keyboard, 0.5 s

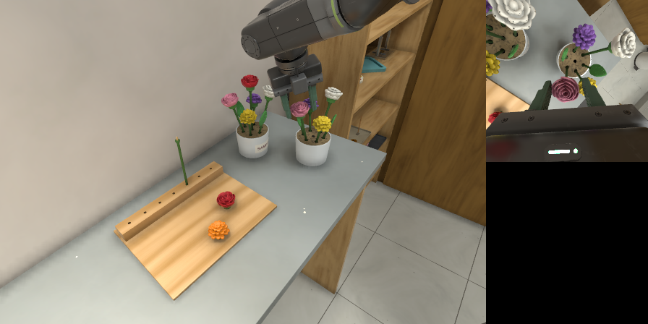R 119 359 636, 22 96 16, 97 -24 11, 52. Camera 541, -4 63 77, 100 6 0

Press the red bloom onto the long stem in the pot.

> a10 r37 s7
